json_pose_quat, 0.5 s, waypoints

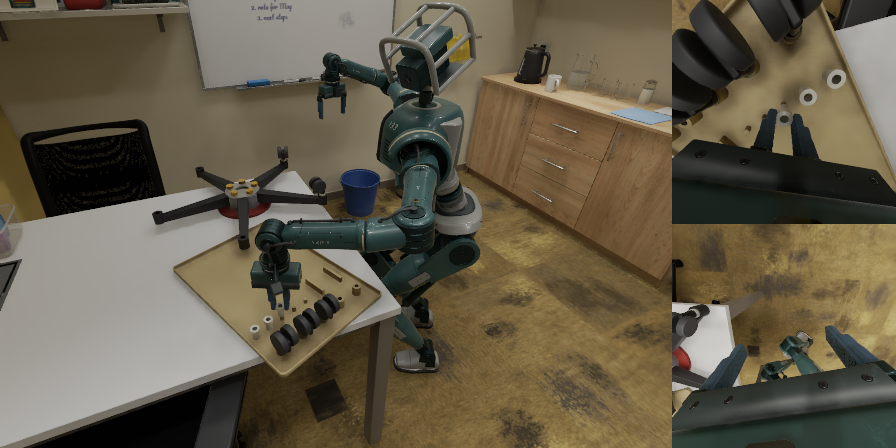R 368 -401 232, 1 0 -100, -70 -72 -1, 110. L 384 555 56, 1 -1 -100, 100 6 1, 22. Base. Camera 168 1187 733, 10 -82 -56, -99 -11 -1
{"right": {"position": [0.368, -0.401, 0.232], "rotation": [0.001, -0.927, 0.376, -0.005], "gripper": 0.110}, "left": {"position": [0.384, 0.555, 0.056], "rotation": [0.006, 0.685, 0.728, 0.000], "gripper": 0.022}, "base": [0.000, 0.000, 0.000]}

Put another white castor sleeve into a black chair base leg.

{"left": {"position": [0.440, 0.481, 0.103], "rotation": [0.004, 0.810, 0.587, -0.002], "gripper": 0.016}}
